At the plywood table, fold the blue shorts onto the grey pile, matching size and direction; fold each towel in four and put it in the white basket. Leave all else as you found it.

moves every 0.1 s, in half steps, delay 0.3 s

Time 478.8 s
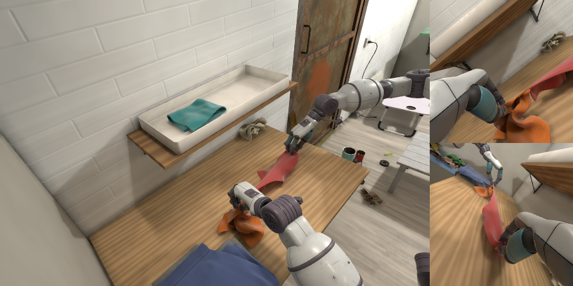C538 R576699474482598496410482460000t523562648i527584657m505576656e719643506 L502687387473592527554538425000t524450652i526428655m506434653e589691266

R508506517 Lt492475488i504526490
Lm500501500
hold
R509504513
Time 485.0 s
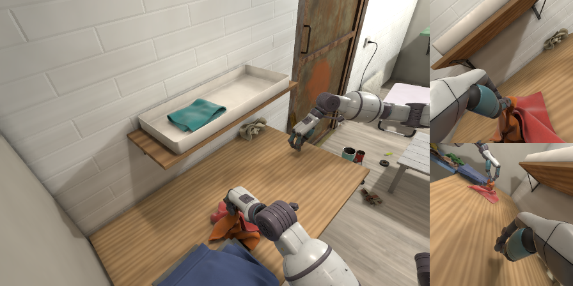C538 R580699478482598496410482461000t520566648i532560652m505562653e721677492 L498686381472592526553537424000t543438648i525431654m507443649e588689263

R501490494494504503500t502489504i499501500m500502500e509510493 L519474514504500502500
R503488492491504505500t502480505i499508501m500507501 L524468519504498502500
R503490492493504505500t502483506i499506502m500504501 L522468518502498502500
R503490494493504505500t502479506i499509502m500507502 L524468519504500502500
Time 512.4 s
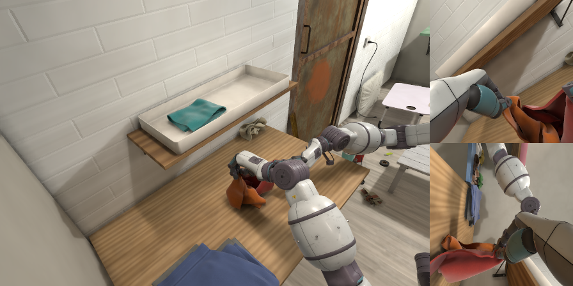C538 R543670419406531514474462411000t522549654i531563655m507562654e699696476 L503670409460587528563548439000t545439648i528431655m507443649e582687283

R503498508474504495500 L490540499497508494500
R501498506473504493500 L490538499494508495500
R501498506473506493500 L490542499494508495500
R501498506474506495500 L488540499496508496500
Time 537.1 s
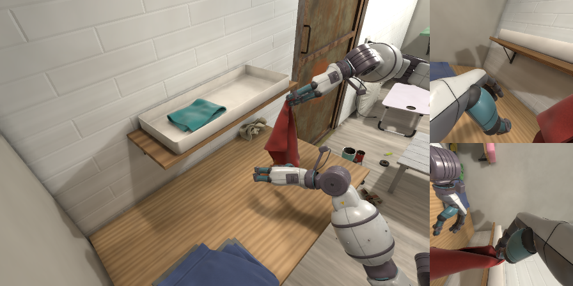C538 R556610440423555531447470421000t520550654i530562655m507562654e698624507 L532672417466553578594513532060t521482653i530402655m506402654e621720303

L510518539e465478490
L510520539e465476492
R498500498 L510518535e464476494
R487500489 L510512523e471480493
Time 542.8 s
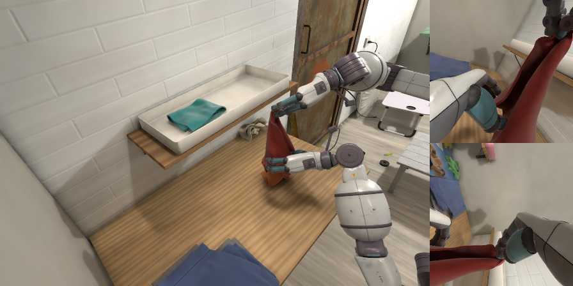C538 R540611424423555531447470421000t520550654i530562655m507562654e673627500 L541665423448548571583508556043t521474653i530410655m506410654e603708306

hold
hold
L498500498t500503500i500498500m500498500
L497500494t500501500i500499500m500499500
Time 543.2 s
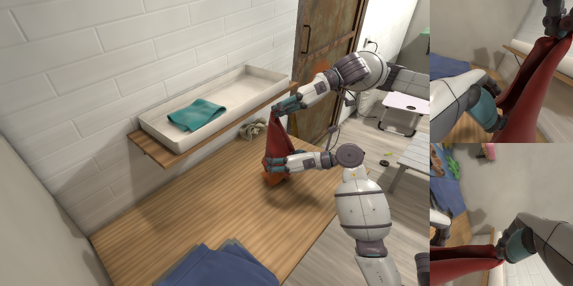C538 R540611424423555531447470421000t520550654i530562655m507562654e673627500 L541665423448548571583508556043t521474653i530410655m506410654e603708306

L497500492502500502500t500504500i500496500m500497500
L499500492t500507500i500494500m500494500
L501500494t500510500i500491500m500491500
L503498494t500509500i500492500m500492500
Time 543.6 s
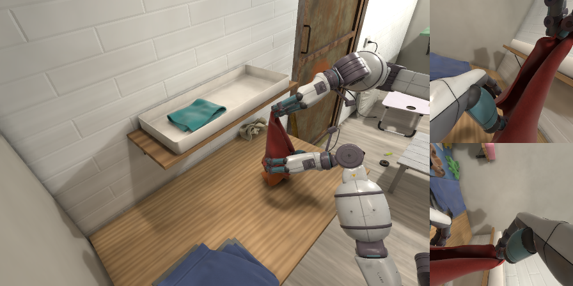C538 R540611424423555531447470421000t520550654i530562655m507562654e673627500 L541665422448548571583508556046t521475653i530409655m506408654e603708305

L505498494m500495500
L507496493
L507496495
L505498494
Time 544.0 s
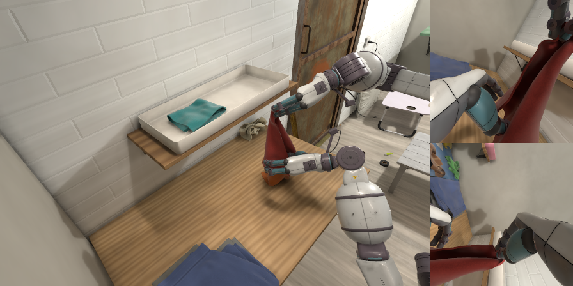C538 R540611424423555531447470421000t520550654i530562655m507562654e673627500 L541665420447547571583509556066t521485653i530399655m506399655e604709304

hold
hold
hold
hold
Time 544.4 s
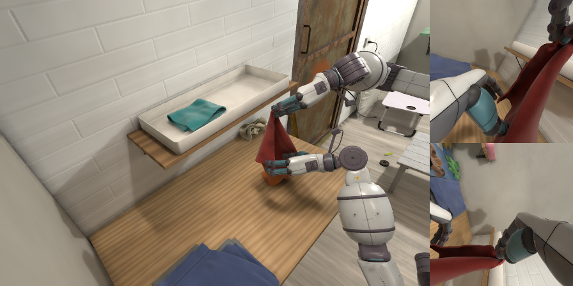C538 R540611424423555531447470421000t520550654i530562655m507562654e673627500 L542664419447547571583509556068t521486653i530398655m506398655e604709303

hold
hold
hold
hold
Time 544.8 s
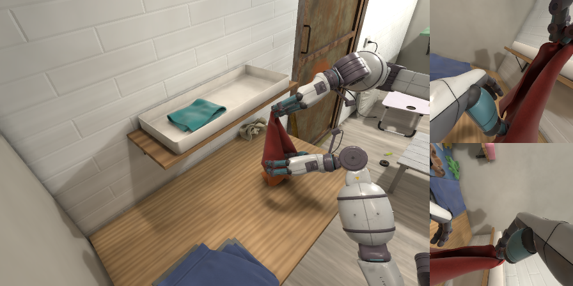C538 R540611424423555531447470421000t520550654i530562655m507562654e673627500 L542664419447547571583509556068t521486653i530398655m506398655e604709303

hold
hold
hold
hold
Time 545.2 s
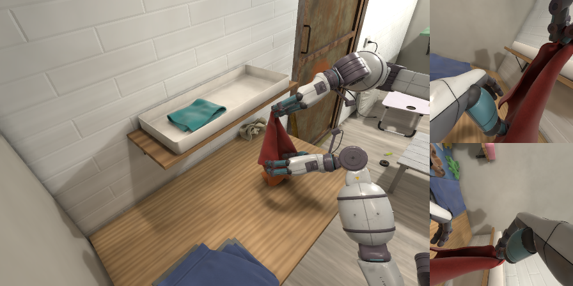C538 R540611424423555531447470421000t520550654i530562655m507562654e673627500 L542664419447547571583509556068t521486653i530398655m506398655e604709303

hold
hold
hold
hold
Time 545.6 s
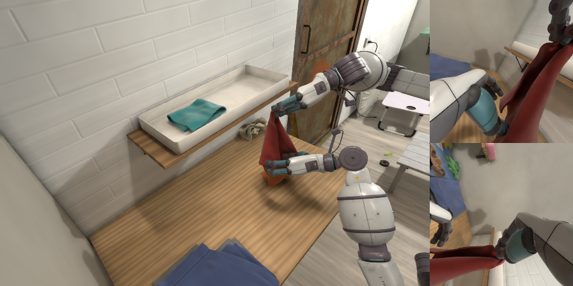C538 R540611424423555531447470421000t520550654i530562655m507562654e673627500 L542664419447547571583509556068t521486653i530398655m506398655e604709303

hold
hold
hold
hold
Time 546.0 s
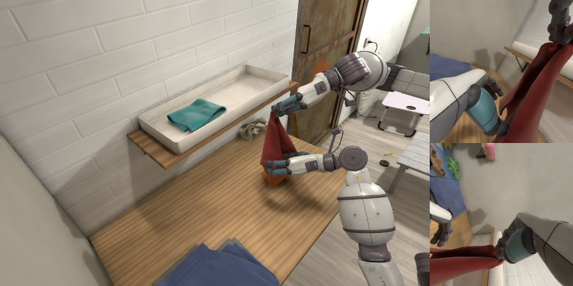C538 R540611424423555531447470421000t520550654i530562655m507562654e673627500 L542664419447547571583509556068t521486653i530398655m506398655e604709303

hold
hold
hold
hold
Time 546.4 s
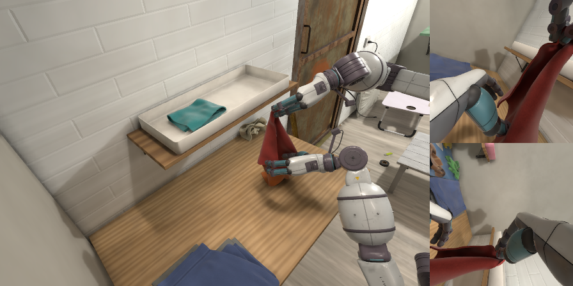C538 R540611424423555531447470421000t520550654i530562655m507562654e673627500 L542664419447547571583509556068t521486653i530398655m506398655e604709303

hold
hold
hold
hold
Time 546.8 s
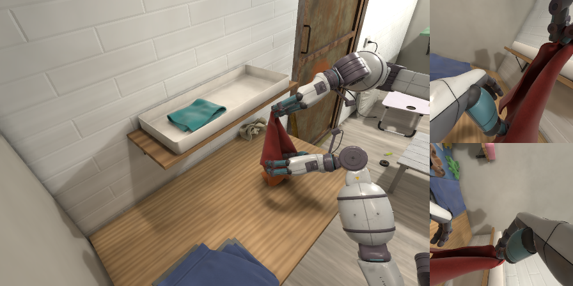C538 R540611424423555531447470421000t520550654i530562655m507562654e673627500 L542664419447547571583509556068t521486653i530398655m506398655e604709303

hold
hold
hold
hold
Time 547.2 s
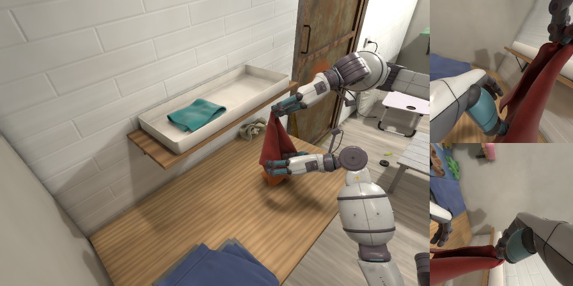C538 R540611424423555531447470421000t520550654i530562655m507562654e673627500 L542664419447547571583509556068t521486653i530398655m506398655e604709303

hold
hold
hold
hold
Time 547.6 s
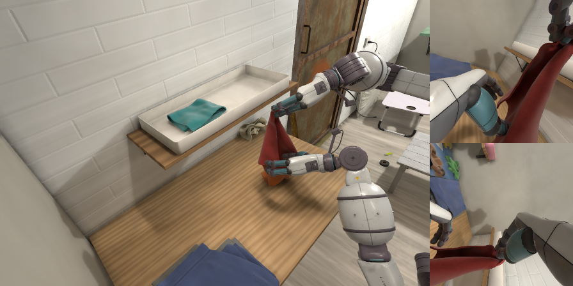C538 R540611424423555531447470421000t520550654i530562655m507562654e673627500 L542664419447547571583509556068t521486653i530398655m506398655e604709303

hold
hold
hold
L496498502
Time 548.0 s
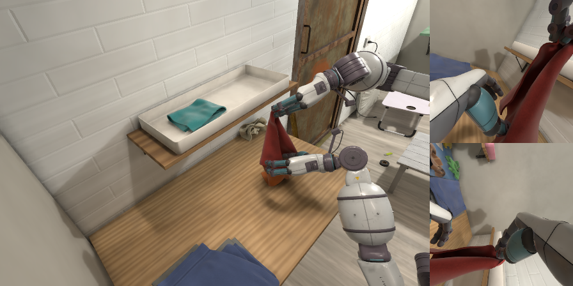C538 R540611424423555531447470421000t520550654i530562655m507562654e673627500 L542664419447547571583509556068t521486653i530398655m506398655e604709303

L494498503
L491498505e490492503
L489500505
L487498505498500500500
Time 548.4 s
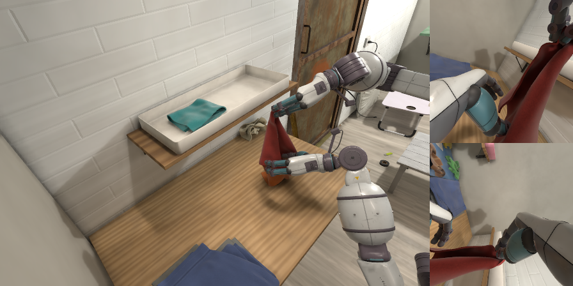C538 R540611424423555531447470421000t520550654i530562655m507562654e673627500 L542664419447547571583509556068t521486653i530398655m506398655e604709303

L489498507
L489498507
L489500505t500499500
L488498501
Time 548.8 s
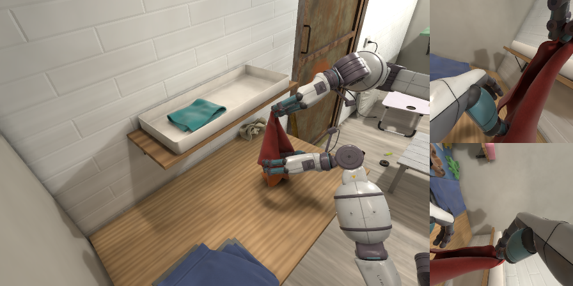C538 R540611424423555531447470421000t520550654i530562655m507562654e673627500 L539664420447547571583509556068t521486653i530398655m506398655e602708304

L486500499i500501500m500501500
L486500497
L488500495t500499500i500502500m500502500
L490500495t501497500m500501500
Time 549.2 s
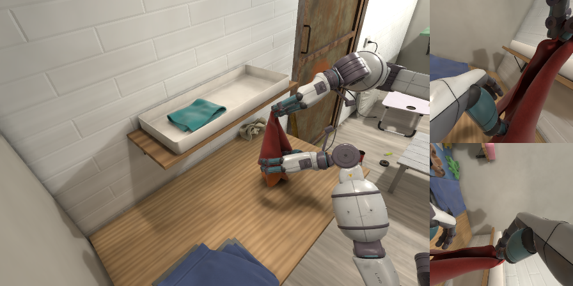C538 R540611424423555531447470421000t520550654i530562655m507562654e673627500 L537663421447547571583509556067t521486653i530398655m506398655e602707305

L490500497t501493500i500504500m500502500
L490500497t500499500i500501500m500501500
L490500497
L494500497
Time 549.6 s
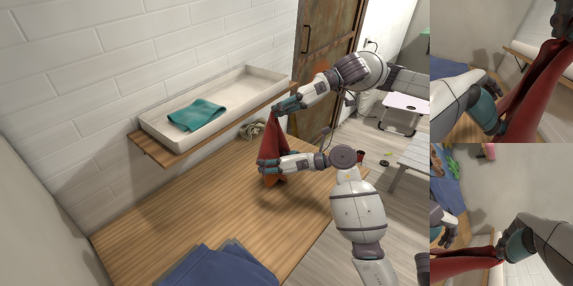C538 R540611424423555531447470421000t520550654i530562655m507562654e673627500 L535664420447548570583509556064t521484653i530400655m506400655e601707304

Lt500501500e494494497
hold
hold
hold
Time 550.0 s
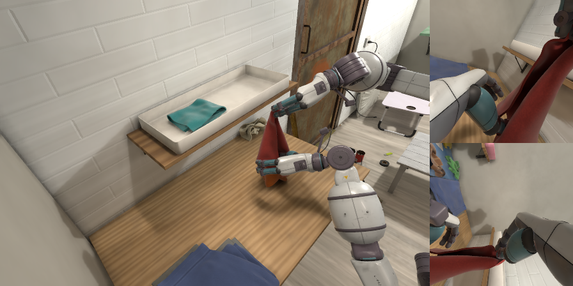C538 R540611424423555531447470421000t520550654i530562655m507562654e673627500 L533664420447547571583509556062t521483653i530401655m506400655e601706304

hold
hold
hold
hold
L502500500t500497500i500503500m500503500
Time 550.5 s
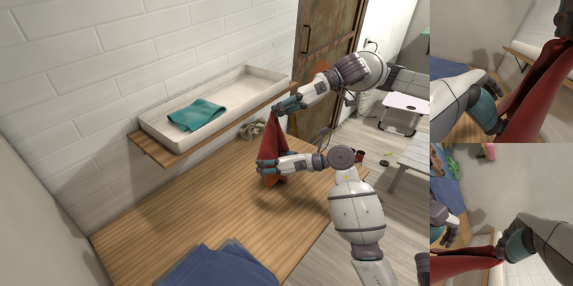C538 R540611424423555531447470421000t520550654i530562655m507562654e673627500 L533664420447548570583509556062t521483653i530401655m506400655e600706303

Lt500496500m500501500
L504500500t501486499i500509499m500505499
Lt500498500i500502500m500502500
L504500500t500498500i500504500m500505500
L504500500t499498500i500504500m500506500
Lt500495500i500505500m500509500
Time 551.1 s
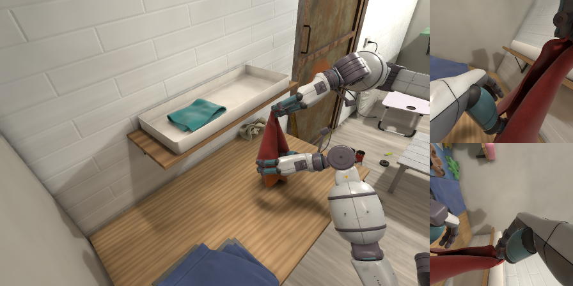C538 R540611424423555531447470421000t520550654i530562655m507562654e673627500 L533664420447547570583509556054t522478653i530405655m506403654e600706303

L504500500t500492500i500506500m500510500
Lt500491500i500505500m500510500
L504502500t500491500i500506500m500505500
Lt500491500i500507500m500505500
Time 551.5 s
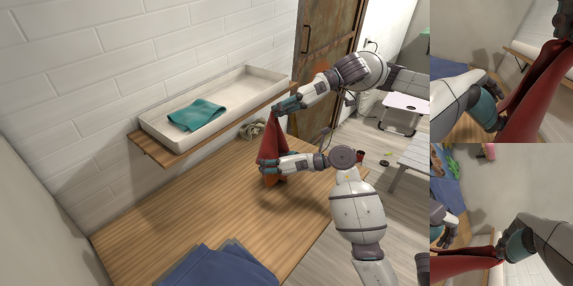C538 R540611424423555531447470421000t520550654i530562655m507562654e673627500 L534664420447547570583509556043t521474653i530411654m506410654e601706303

L504500502t500497500m500505500
Lt500497500i500507500
L504500500t500497500m500505500
Li500505500m500505500
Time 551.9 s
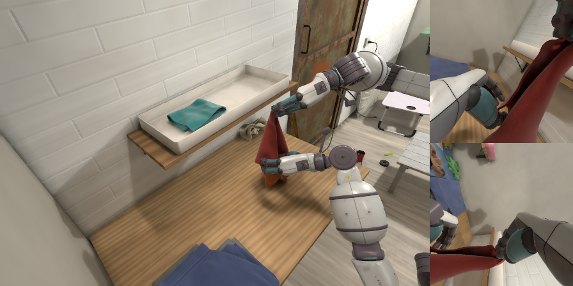C538 R540611424423555531447470421000t520550654i530562655m507562654e673627500 L535664420447547570583509556024t522463653i530418655m506419654e601706303

L504500500t500496500i500505500m500505500
L502500500t500496500i500505500m500505500
Lt499496500i500506500m500505500
Lt499496500i500506500m500505500
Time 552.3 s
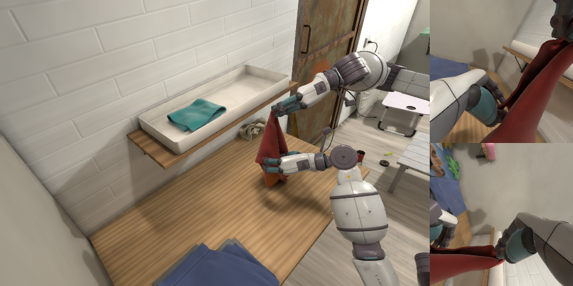C538 R540611424423555531447470421000t520550654i530562655m507562654e673627500 L536664420447547570583509556014t522459653i530425655m506426654e601707304

Lt500496500i500506500m500505500
Lt500495500i500506500m500505500
Lt500494500i500507499m500505500
Lt500493499i500507498m500505499
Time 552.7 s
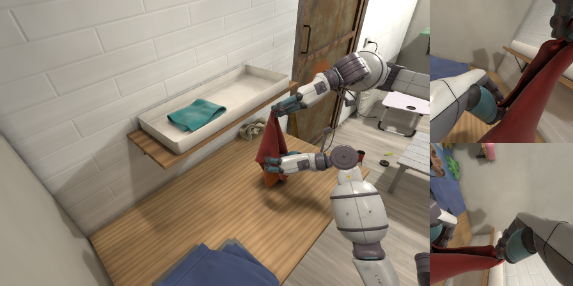C538 R540611424423555531447470421000t520550654i530562655m507562654e673627500 L536664420447547570583509556003t521455653i530431655m506432655e601707304

Lt501485496i499512496m500505498
Lt503472490i499521492m501509495
Lt505461483i498528488m501513493
hold
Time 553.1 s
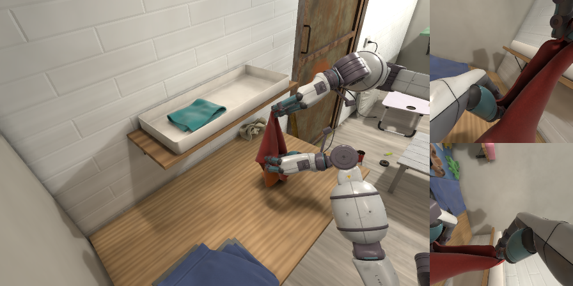C538 R540611424423555531447470421000t520550654i530562655m507562654e673627500 L536664420447547570583509556000t521455655i530434656m506436655e601707304

Li494522490
hold
Lt507462483i497524489
hold
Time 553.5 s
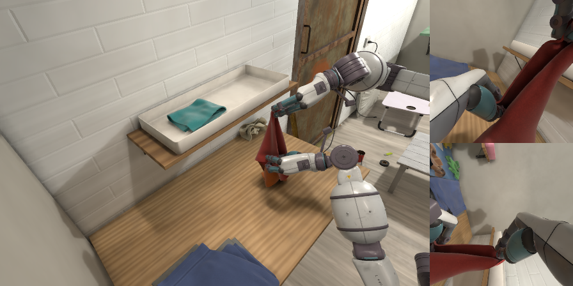C538 R540611424423555531447470421000t521550654i530562655m507562654e673627500 L536664420447547571583509556000t519453654i532439655m505438654e601707304

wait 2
R507500509492506501500 L494494497492504503500
R514500520484514502500 L488488495485510507500
R519500526479516504500 L486482495481512510500e465470472
R518500524479516504500 L486482495479514510500
R518500524479516504500 L486482495479514510500
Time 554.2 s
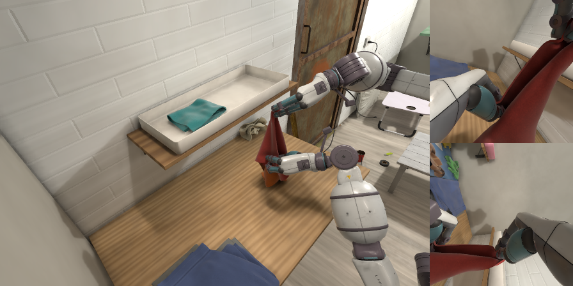C538 R540611425423556531446468422000t521550654i530562655m507562654e674628500 L535663420448548570583511555000t519453654i531438655m504438654e600706303

R518502524479516504500 L487484493479514510500
R518502524479516504500e525518507 L486484495481514510500
R518500524479518504500 L486482495481514510500
R517502526479518504500 L490478497481514510500
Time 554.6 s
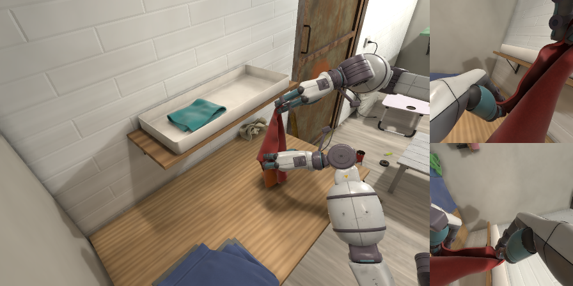C538 R544611430425559531438456435000t521550654i530562655m507562654e679632502 L533660419450555567586524544000t519452654i531439655m504438654e594700298

R518502524479516504500 L490474497481514510500e466460478
R518502524479516504500 L492474499479514510500
R518500524479518504500 L492472499479514510500
R518502524479518504500 L494472501481514510500
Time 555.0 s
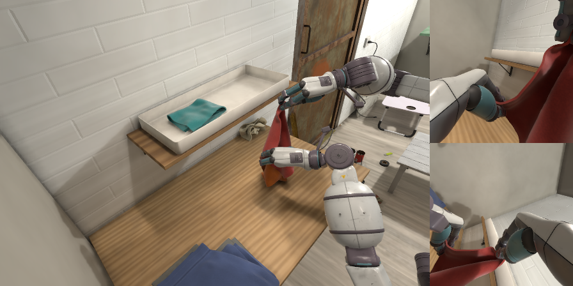C538 R548611435427561531433445450000t521550654i530563655m507562654e683636502 L530657418452561563588536532000t519452654i531439655m504438654e588694293

R520502524479516504500 L492472501481512510500
R519502526479516504500 L492472501479512510500
R518502524479518504500 L494472501479514510500e471454485
R518502524477518504500 L496468504481514510500e471452485
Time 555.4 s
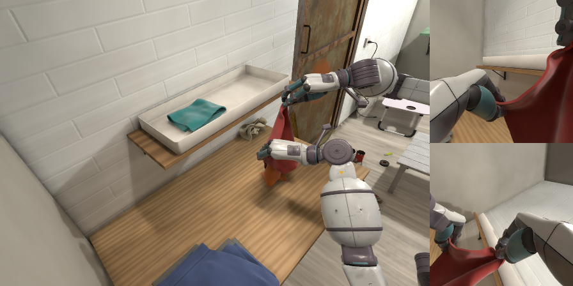C538 R552612440429564529430437468000t521550654i530563655m507562654e687641503 L529652418454567559587546517000t519452654i531439655m504438654e581686289

R518502522479516504500 L497464506481514510500
R518500524479516504500e514506501 L501462508479514510500
R517502526479518504500 L503462510479514510500
R517500526479518504500 L503462510481514510500
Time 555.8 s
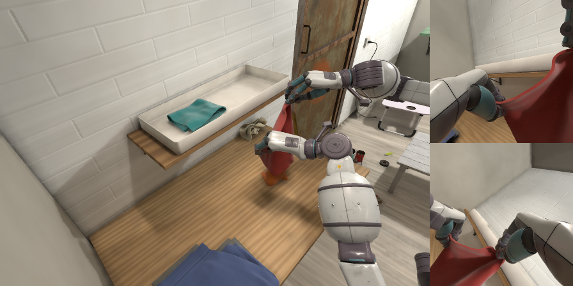C538 R556612445431567527429431487000t521550654i530563655m507562654e691644503 L527646418453571552584554502000t519452654i531439655m504438654e576677287

R518502524480516502500 L501462508481514508500
R520502524480516502500 L501462508481514508500e478448500
R518500522479516504500 L503464508481512510500e480448500
R511502513488512503500 L503476506487508507500
